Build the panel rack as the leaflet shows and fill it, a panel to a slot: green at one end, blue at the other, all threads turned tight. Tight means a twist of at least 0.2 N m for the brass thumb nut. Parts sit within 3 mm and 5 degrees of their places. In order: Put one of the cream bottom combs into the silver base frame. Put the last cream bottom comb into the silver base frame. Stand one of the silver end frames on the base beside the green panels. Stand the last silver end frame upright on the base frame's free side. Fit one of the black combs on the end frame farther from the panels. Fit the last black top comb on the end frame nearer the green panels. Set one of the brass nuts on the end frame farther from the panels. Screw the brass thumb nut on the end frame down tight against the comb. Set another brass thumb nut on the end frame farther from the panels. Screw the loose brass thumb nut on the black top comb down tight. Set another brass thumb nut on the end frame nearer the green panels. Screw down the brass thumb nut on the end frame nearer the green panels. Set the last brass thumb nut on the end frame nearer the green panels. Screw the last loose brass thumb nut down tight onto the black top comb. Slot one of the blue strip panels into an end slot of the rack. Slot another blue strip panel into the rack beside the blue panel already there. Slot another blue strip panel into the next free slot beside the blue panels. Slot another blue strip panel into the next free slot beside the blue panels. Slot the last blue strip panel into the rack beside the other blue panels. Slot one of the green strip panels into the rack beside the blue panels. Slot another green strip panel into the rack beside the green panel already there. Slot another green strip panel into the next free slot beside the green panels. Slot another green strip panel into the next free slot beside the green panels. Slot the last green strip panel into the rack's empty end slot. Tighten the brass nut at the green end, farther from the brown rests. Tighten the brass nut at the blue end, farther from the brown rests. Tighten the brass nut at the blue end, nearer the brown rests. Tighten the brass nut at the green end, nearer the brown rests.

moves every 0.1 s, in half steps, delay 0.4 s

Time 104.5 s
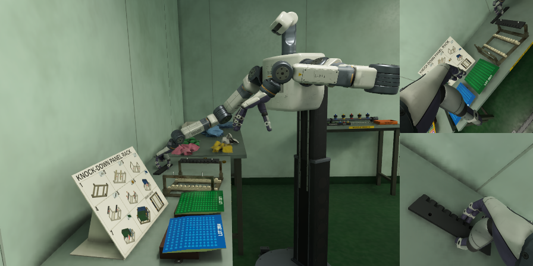C509 R435621698498600501404498527039t515510624i524565625m507564625r490540566l478540559e534543713 L547536514500600500590500457096t515512623i521394624m504394625r487393622l472396602e648497490

R499444502t501518498r500500497l500500498e504476534
R500416500e503466546
R503402499r500501497l500501498e502462547
R503392499
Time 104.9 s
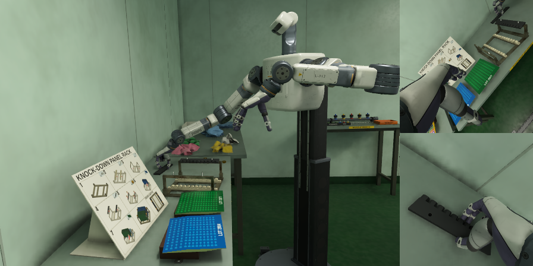C509 R436620697498600501404498527037t515512624i524564626m506564625r490540562l479540556e535543713 L547536514500600500590500457096t515512623i521394624m504394625r487393622l472396602e648497490

R500384500
R497384501r499501498l500501498
R497392501
R500412500
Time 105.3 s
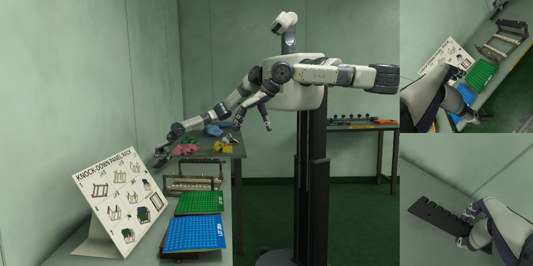C509 R436606698497600501404497527037t515512624i524564626m506564625r491540559l479540554e535537721 L547536515500600500590500457096t515512623i521394624m504394625r487393622l472396602e648497490

R503442499t502518498i498490497r500502499
R500470500
hold
hold
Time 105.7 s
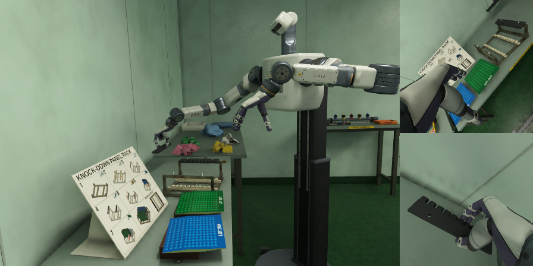C509 R435583698497600501404497527037t514512624i524564626m506564625r490541556l478541551e535529729 L547536514500600500590500457096t515512623i521394624m504394625r487393622l472396602e648497490

hold
hold
B501501499
B503505495
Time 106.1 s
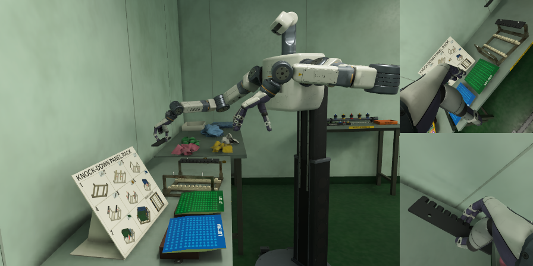C509 R436576698498600501404497527037t515512624i524564626m506564625r490543556l478542551e534526730 L547536514500600500590500457096t515512623i521394624m504394625r487393622l472396602e648497490

B505510490
B508515484
B511519480
B514524476
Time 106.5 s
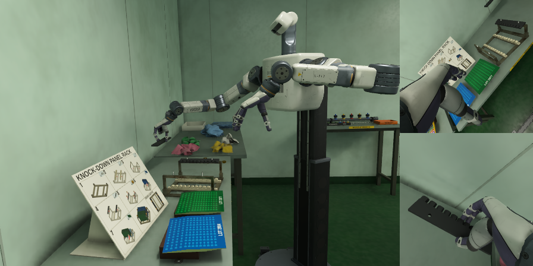C509 R436576698498600501404497527037t515512624i524564626m506564625r490543556l478542551e534526730 L547536514500600500590500457096t515512623i521394624m504394625r487393622l472396602e648497489

B516529471
B517534466
B518539462
B519544460
